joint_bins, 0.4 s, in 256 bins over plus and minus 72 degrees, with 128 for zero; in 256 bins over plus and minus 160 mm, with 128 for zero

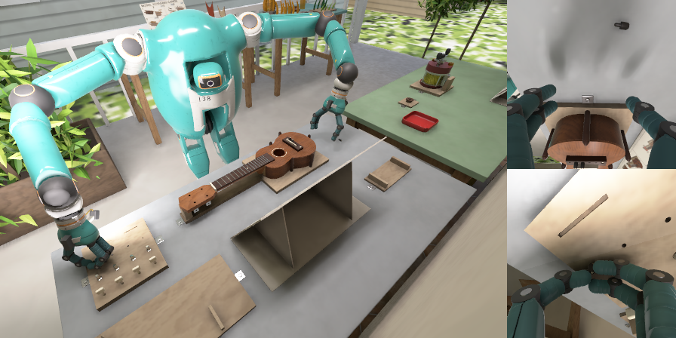R joints 52 81 -60 76 81 -57 -49, 502 -565 16, 24 -14 -96, 50 86 0, 0, tips 0 -9 129, 12 10 130, -12 4 128. L joints 63 84 -68 100 -75 62 27, 433 341 58, 2 -30 -95, 100 5 0, 89, tips 0 54 145, 12 -53 147, -12 -53 147. Torso joints 477. Base. Camera 1004 -347 646, -63 37 -68, 54 84 -3

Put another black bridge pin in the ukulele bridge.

130 132 130 137 127 123 134 0 128 128 128 128 128 128 128 128 128 128 128 128 128 128 128 128 181 128 128 128 128 128 128 128 128 128 128 128 128 128
